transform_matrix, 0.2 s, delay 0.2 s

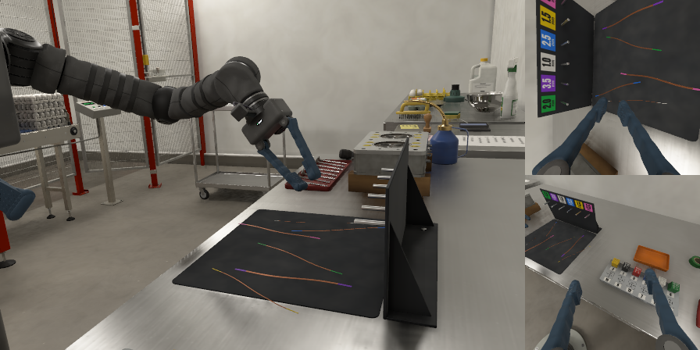R 495 -332 193, 74 18 -65, 37 -92 17, 124. L 714 163 92, 58 -31 -76, -72 24 -65, 21. Camera 805 -610 299, -22 95 -25, 98 21 -5
right matrix: 0.563 0.365 0.742 0.495 0.360 -0.916 0.178 -0.332 0.744 0.167 -0.647 0.193; gripper: 0.124
left matrix: -0.386 -0.719 0.578 0.714 -0.919 0.245 -0.310 0.163 0.081 -0.651 -0.755 0.092; gripper: 0.021

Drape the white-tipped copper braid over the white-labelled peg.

left matrix: -0.388 -0.687 0.615 0.715 -0.922 0.291 -0.256 0.163 -0.003 -0.666 -0.746 0.054
